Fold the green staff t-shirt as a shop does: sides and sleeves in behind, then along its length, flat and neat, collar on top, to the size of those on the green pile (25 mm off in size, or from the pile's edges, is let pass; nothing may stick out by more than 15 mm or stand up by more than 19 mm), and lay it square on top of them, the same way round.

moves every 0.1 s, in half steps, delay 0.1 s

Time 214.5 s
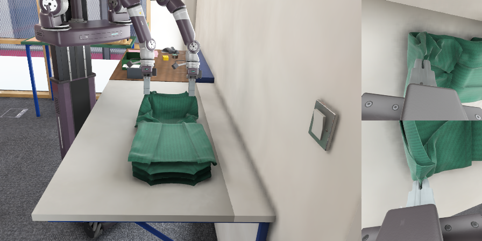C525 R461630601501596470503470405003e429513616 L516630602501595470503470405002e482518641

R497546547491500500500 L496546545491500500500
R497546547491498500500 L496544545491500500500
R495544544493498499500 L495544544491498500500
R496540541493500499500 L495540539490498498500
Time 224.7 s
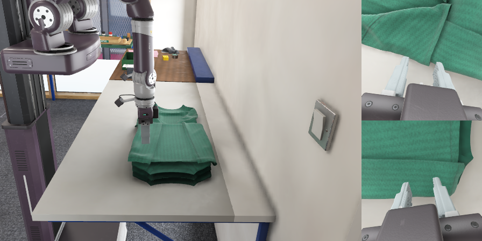C525 R470632485500600500511500401039e460505487 L460630561501600498512498401045e449503567

R507498435502512501500 L472496463503512503500
R507496449500510500500 L478496471502510501500
R504498463499508502500 L484498480500508500500
R502498482
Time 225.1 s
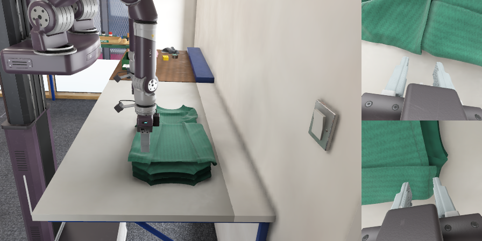C525 R471632474499600501504501400039e464505476 L456629554501600500504500400045e447503559

L496498499
hold
hold
hold
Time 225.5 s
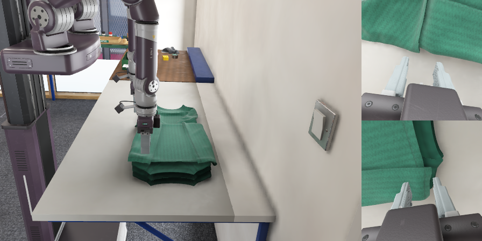C525 R472632473499600501503501400039e465505475 L456629554500600500503500400045e447503559

hold
R499498504 L497500503
hold
L499500504
R499498504
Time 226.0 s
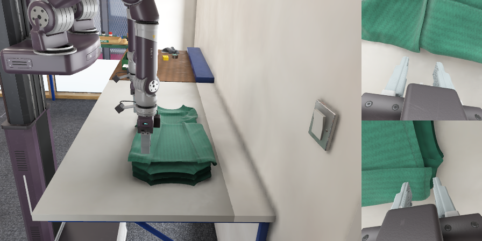C525 R472632474499600501503501400039e465505476 L455629554500600500503500400045e447503559

hold
hold
R497500497504500499496 L496504499506500500485
R498502493507500498500 L494510494515500501500
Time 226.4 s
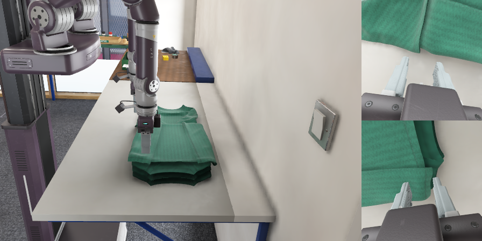C525 R472632474499600501503501400039e465505475 L456630554500600500504500400045e448503557

R500506487511500499500 L492518491518500502500
R499510485513500500500 L491524490523500501500
R497514484513500500500 L492528491523500500500
R498514487513500500500 L490530492524500498500
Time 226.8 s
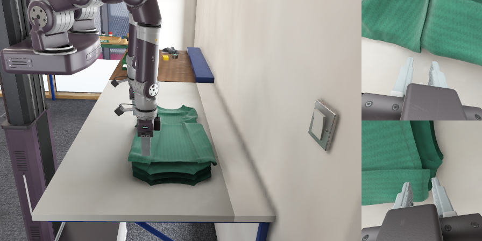C525 R472634471499600509503509400035e469507466 L454634553499599515503515401030e454508542

R496512492511500499500 L491530495520500498500
R495512496511500499500 L491530497515500499500
R496514499 L494530500511500499500
R497516501504500499500 L497530501506500500500
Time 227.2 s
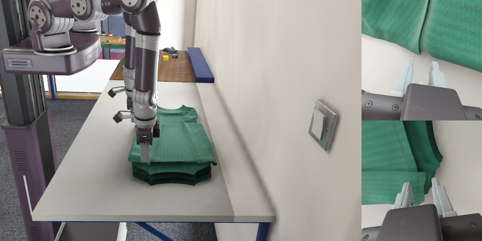C525 R472637469499598518503518402035e468511461 L452640552499596529503529404030e452517535

R499516502504500499500 L501530504504500501500
R499516502 L499530508
R499516502502500501500 L498528512501500498500
R497516503 L499528515501500498500
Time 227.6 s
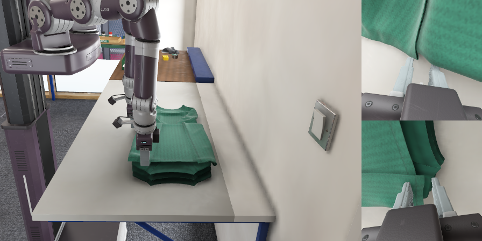C525 R472641469499598520503520402035e468515460 L452647552498595532503532405030e452523535

R496512505 L499528516
R501510504 L499526516
hold
L497516509
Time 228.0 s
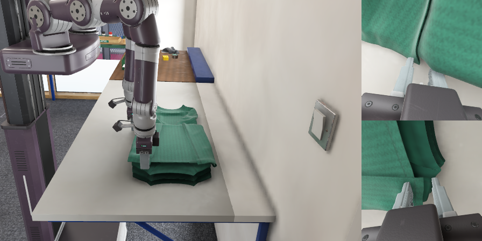C525 R472644469498598520503521402035e469518460 L453650555499595532503532405030e453527536

R499500502
hold
L497498501
hold
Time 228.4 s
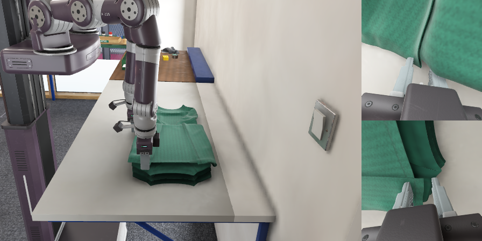C525 R472644469498598520503520402035e469517460 L452652555499595532503532405030e453528536

R499498504504500499481 L497498501500500500490
R497498508509500499500 L497498503500500500490
R497498514511500499500 L494498504
R497496514511500499497 L492498504
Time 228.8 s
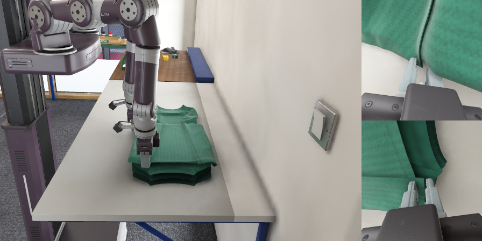C525 R472644470499597524503524403016e468518458 L452652555499595532503532405020e453528536

R498498512508500501500 L494498504
R497498508
L497498503500500500503
hold
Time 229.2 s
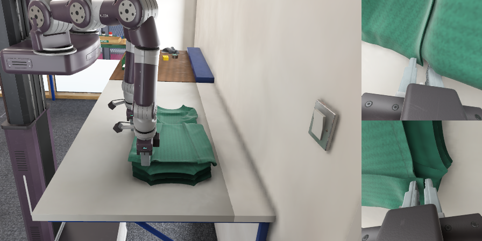C525 R472643472498596529503529404013e468518458 L452652555499595532503532405023e453528536

hold
R497500501500500500503
hold
L499500504
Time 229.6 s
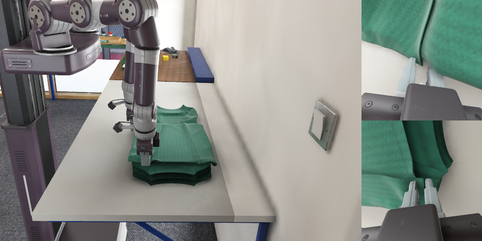C525 R472643472498596529503529404016e468518458 L452652555499595532503532405023e453528536

R499500504500500500497
R499500504500500500492 L497498503
R497500503500500500505
R497498501501500498509
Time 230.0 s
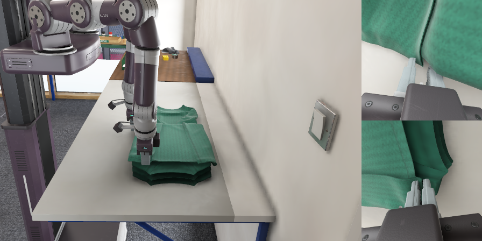C525 R472643472498596529503529404008e468518458 L452652556499595532503532405023e453528536

hold
hold
hold
hold
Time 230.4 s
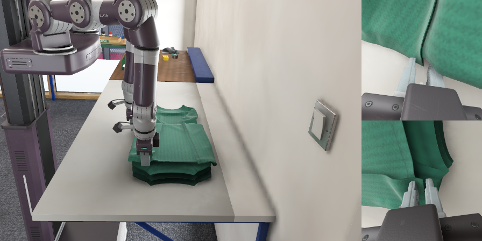C525 R472643472499596529503529404016e468518458 L451652556499595532503532405023e453528536

R498498506498500499494 L499500502500500500494
R497498508
R497496509500500500497
R497496509 L497498503
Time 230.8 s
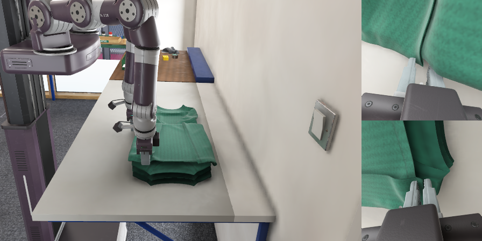C525 R472643473499596529503529404005e468518459 L452652556499595532503532405023e453528536

R498498506500500500497
L497498503500500500494
hold
L497500501500500500496
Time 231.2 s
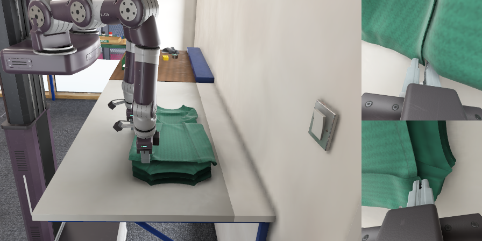C525 R472643473498596529503529404002e468518459 L451652556499595532503532405013e453528536

hold
R499500502500500500504 L499498502500500500497
L499498502
L497498501500500500497
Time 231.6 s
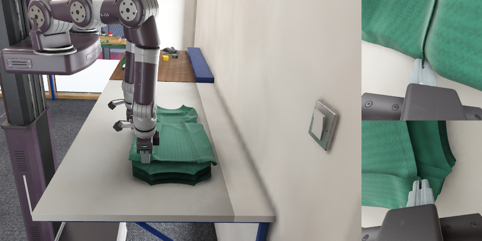C525 R472643473498596529503529404002e468518459 L452652556498595533503533405003e453528536

hold
hold
L499500502500500500504
hold
hold
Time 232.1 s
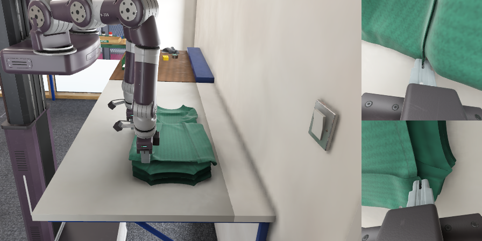C525 R472643473498596529503529404002e468518459 L452652556498594533503533406003e453528536

L496492505498500499500
R497498501 L495484509496500499500
L494476513494500498500
R499496502 L493472514494500500500
